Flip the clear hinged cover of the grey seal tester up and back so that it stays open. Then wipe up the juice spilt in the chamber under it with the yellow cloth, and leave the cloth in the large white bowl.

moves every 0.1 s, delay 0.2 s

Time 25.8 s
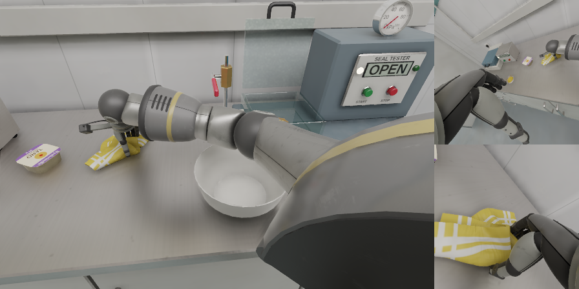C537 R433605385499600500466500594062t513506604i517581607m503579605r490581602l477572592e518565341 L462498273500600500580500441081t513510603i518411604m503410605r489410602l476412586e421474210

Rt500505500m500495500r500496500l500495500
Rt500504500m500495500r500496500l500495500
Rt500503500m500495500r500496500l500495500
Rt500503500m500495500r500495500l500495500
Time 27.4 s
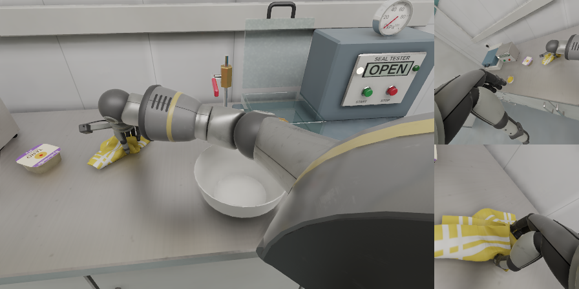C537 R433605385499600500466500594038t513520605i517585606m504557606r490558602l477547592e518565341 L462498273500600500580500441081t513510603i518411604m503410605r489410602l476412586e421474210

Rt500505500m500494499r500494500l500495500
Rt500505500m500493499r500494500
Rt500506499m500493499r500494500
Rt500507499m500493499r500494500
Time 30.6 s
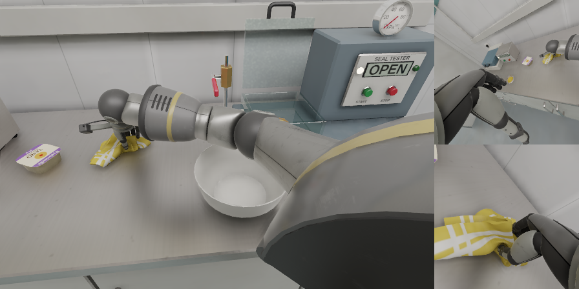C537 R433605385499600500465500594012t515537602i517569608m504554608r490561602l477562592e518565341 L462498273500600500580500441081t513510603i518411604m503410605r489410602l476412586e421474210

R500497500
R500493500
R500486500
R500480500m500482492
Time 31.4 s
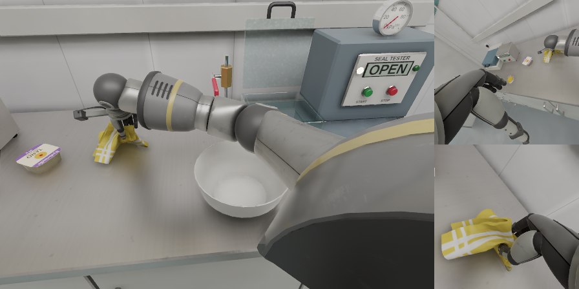C537 R434594385499600501465499594011t515538601i517569608m502554608r490561602l477562592e519562342 L462498273500600500580500441081t513510603i518411604m503410605r489410602l476412586e421474210

R509465501503501501500e509485506
R507472500503500501500e507489504
R504481500503500501500t501520489
R503486501
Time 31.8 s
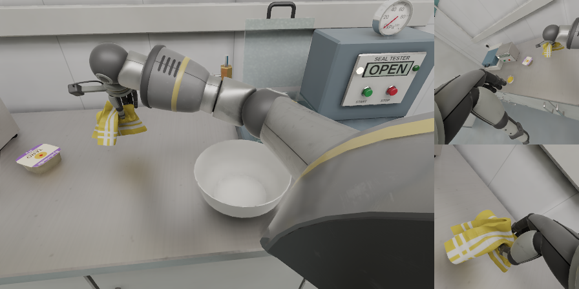C537 R437579385498600506466493594011t515538601i517569608m502554608r490561602l477562592e522556345 L462498273500600500580500441081t513510603i518411604m503410605r489410602l476412586e421474210

R502493500r500499500
Ri500496500
hold
hold
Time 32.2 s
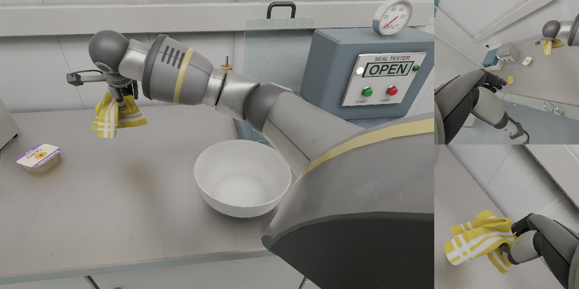C537 R438574386497600508466491594011t515538601i517569608m502554608r489561602l477562592e523553345 L462498273500600500580500441081t513510603i518411604m503410605r489410602l476412586e421474210

hold
hold
hold
hold
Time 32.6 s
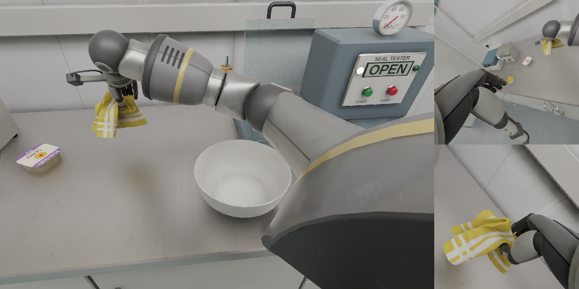C537 R438574385497600508466491594011t515538601i517569608m502554608r489560602l477562592e523554345 L462498273500600500580500441081t513510603i518411604m503410605r489410602l476412586e421474210

hold
hold
hold
hold
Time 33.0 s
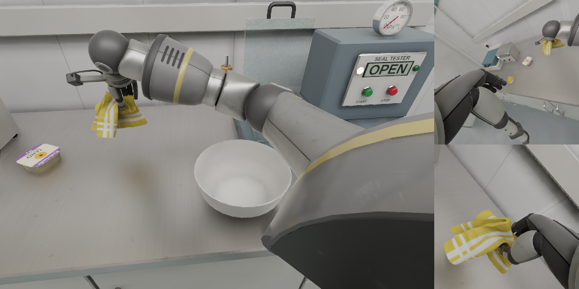C537 R438574385497600508466491594011t515538601i517569608m502554608r489560602l477562592e523554345 L462498273500600500580500441081t513510603i518411604m503410605r489410602l476412586e421474210

hold
hold
hold
hold
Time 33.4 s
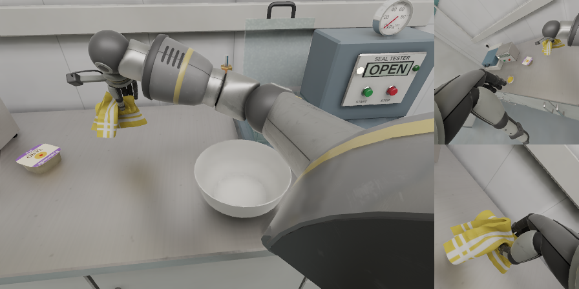C537 R438574385497600508466491594011t515538601i517569608m502554608r489560602l477562592e523554345 L462498273500600500580500441081t513510603i518411604m503410605r489410602l476412586e421474210

hold
hold
R501499500
R508494499501499501500
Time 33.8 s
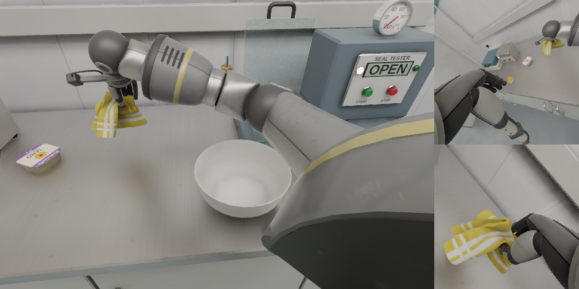C537 R438574385497600508466491594011t515538601i517569608m502554608r489560602l477562592e523554345 L462498273500600500580500441081t513510603i518411604m503410605r489410602l476412586e421474210

R516487497502498501500
R526478495503498501500
R534472493504497502500
R539468493505496502500
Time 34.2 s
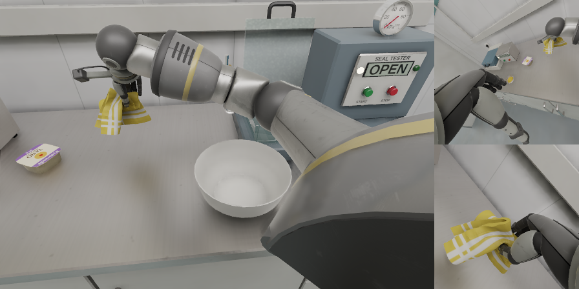C537 R443570385495599510464489593010t515539601i517569608m502554608r489560602l477562592e528553346 L462498273500600500580500441081t513510603i518411604m503410605r489410602l476412586e421474210

R541467493505496502500
R541467492505496502500
R540467492505496502500
R541467494504497502500
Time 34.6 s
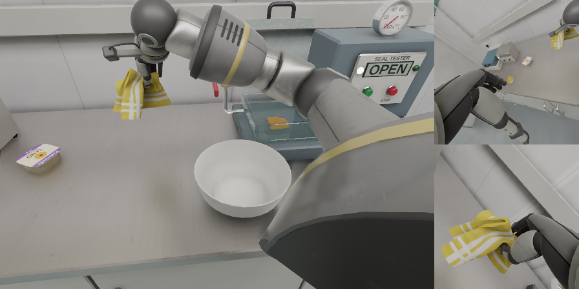C537 R460556382491598518459480589010t516539601i517569608m502555608r489560602l477562592e545547346 L462498273500600500580500441081t513510603i518411604m503410605r489410602l476412586e421474210

R543470495504498502500
R546474498503499502500
R548478501502500502500
R550485504501503501500e548471468
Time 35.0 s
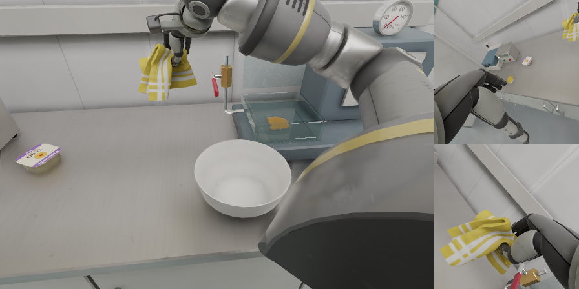C537 R478542379487596524456473586010t516540600i517569608m502555608r489560602l477562592e565537341 L462498273500600500580500441081t513510603i518411604m503410605r489410602l476412586e421474210

R551491507501505500500e541474466
R551497512499507500500
R550502514498508499500
R549506516498509499500
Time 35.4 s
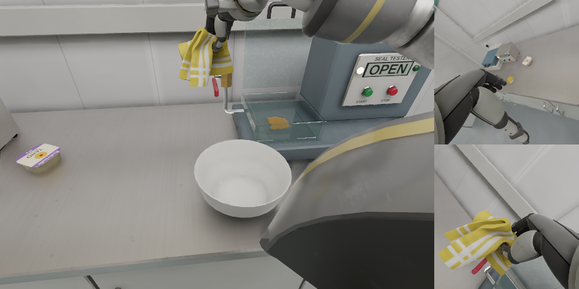C537 R503536382488596526462471588010t516540600i517569608m502555608r489560602l477562592e590522323 L462498273500600500580500441081t513510603i518411604m503410605r489410602l476412586e421474210

R549508517497510499500
R549509517497511499500
R548510517497510499500
R546515517496509499500
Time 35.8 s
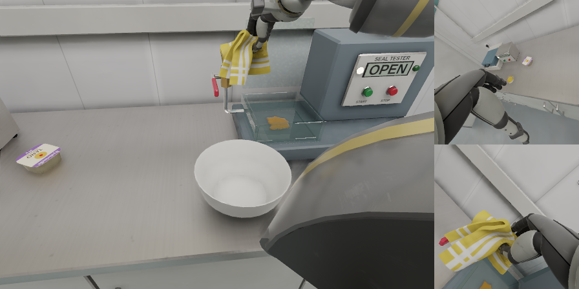C537 R525540389493597524475475594010t515540601i518569608m502555608r489560602l477562592e599516312 L462498273500600500580500441081t513510603i518411604m503410605r489410602l476412586e421474210

R543522516495509498500e506500490
R534529514494507498500
R524534512494505499500
R515539510493503499500
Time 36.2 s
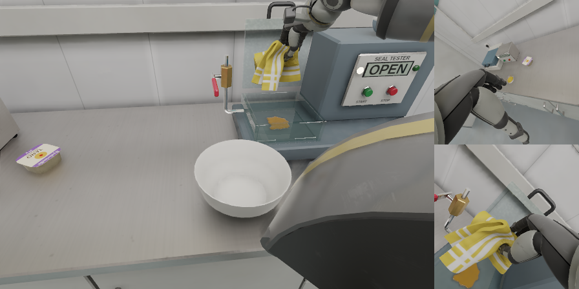C537 R544549396497599517486483597010t515539601i518569608m502555608r489560602l477562592e602515307 L462498273500600500580500441081t513510603i518411604m503410605r489410602l476412586e421474210

R508541508493501499500
R505543507493501499500
R504542506493500499500i499495500
R503537504495500499500
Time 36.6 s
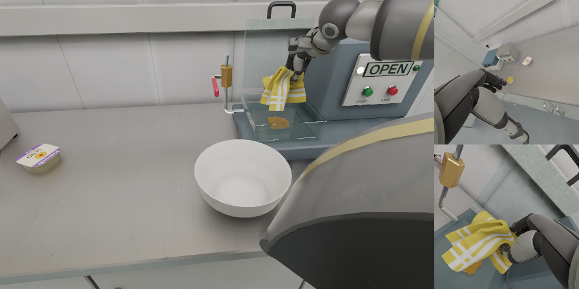C537 R549564399499600508488492599010t515539601i518569608m502555608r489560602l477562592e600516309 L462497273500600500580500441081t513510603i518411604m503410605r489410602l476412586e421474210

R501532502
R500529500499500500500e498507506
R500527500e498508506
R500522500
